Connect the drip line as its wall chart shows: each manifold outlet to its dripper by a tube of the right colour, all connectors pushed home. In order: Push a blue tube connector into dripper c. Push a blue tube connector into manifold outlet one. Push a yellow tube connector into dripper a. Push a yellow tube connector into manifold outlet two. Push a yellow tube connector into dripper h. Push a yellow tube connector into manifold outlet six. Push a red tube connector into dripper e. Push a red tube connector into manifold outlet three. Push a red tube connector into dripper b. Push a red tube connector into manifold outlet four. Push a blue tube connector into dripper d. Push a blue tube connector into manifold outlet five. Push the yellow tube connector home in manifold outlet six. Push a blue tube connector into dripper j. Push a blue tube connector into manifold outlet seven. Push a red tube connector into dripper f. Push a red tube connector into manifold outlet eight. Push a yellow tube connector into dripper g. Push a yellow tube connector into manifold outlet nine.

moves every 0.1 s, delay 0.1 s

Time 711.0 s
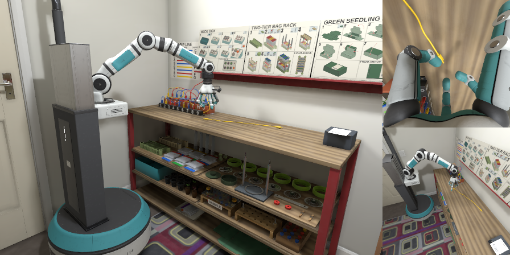C516 R528577644502600499401502510040t500472633i613463629m517523633r484523633l387463629e438479616

R510528513501492502500
R507522510501494501500
R505514506501496500500
R503507502
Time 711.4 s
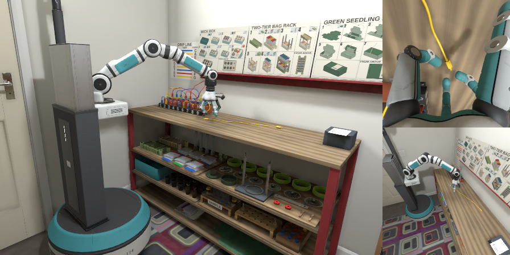C516 R532587650500600500400500500040t500472633i613463629m517523633r484523633l387463629e443487619

R501503499
hold
hold
R503505498
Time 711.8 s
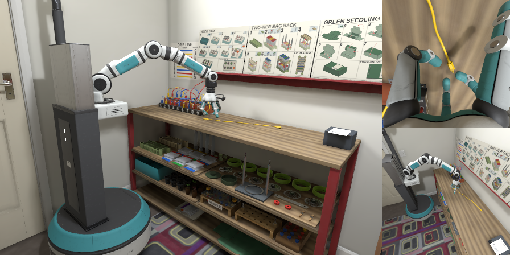C516 R532588650500600500400500499040t500472633i613463629m517523633r484523633l387463629e444488619

R506510497
R507516497
R506519498
R503519498
